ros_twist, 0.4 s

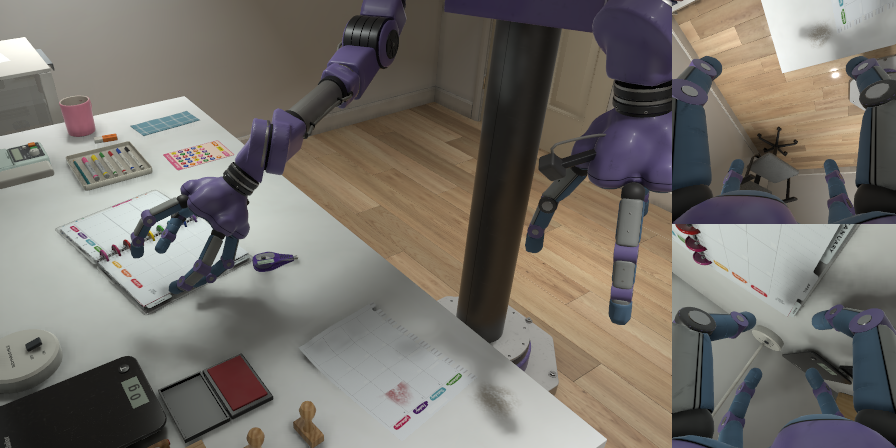R 893 -308 93, 61 -39 -69, 54 84 1, 104, tips 0 -62 179, 62 0 178, 0 62 179, -62 0 179. L 776 372 307, -4 16 -99, 9 -98 -17, 195, tips 0 110 179, 110 0 179, 0 -110 179, -110 0 179. Camera 1451 392 726, -71 -45 -55, -54 84 -1

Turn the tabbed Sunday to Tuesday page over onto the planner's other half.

right_twist: {linear: {x: 0.004, y: -0.021, z: -0.029}, angular: {x: -0.02, y: -0.03, z: 0.04}}
right_gripper: {position: 0.136}
right_thumb: {thumb_x: 0.000, thumb_y: -0.028, thumb_z: 0.000}
right_index: {index_x: 0.029, index_y: 0.000, index_z: 0.000}
right_middle: {middle_x: 0.000, middle_y: 0.027, middle_z: 0.000}
right_ring: {ring_x: -0.028, ring_y: 0.000, ring_z: 0.000}
left_twist: {linear: {x: 0.000, y: 0.000, z: 0.000}, angular: {x: 0.00, y: 0.00, z: 0.00}}
left_gripper: {position: 0.195}
left_thumb: {thumb_x: 0.000, thumb_y: 0.000, thumb_z: 0.000}
left_index: {index_x: 0.000, index_y: 0.000, index_z: 0.000}
left_middle: {middle_x: 0.000, middle_y: 0.000, middle_z: 0.000}
left_ring: {ring_x: 0.000, ring_y: 0.000, ring_z: 0.000}
